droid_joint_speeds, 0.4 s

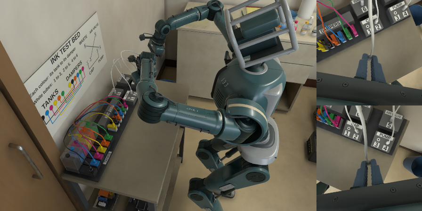R joints 118 52 -113 102 101 -65 13, 517 -217 189, 29 20 -93, 56 -83 0, 10. L joints 110 18 -102 93 97 -67 37, 500 -18 195, 28 -22 -93, -62 -78 0, 10. Torso joints 358. Base. Camera 142 836 986, 22 -67 -71, -96 -28 -3

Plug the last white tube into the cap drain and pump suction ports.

[-0.24, 0.01, -0.10, 0.02, -0.72, 0.69, 0.74, 1.00, -0.12, -0.29, -0.23, -0.20, -0.73, 0.49, 0.78, 1.00, 0.000, 0.000, 0.000, 0.000]
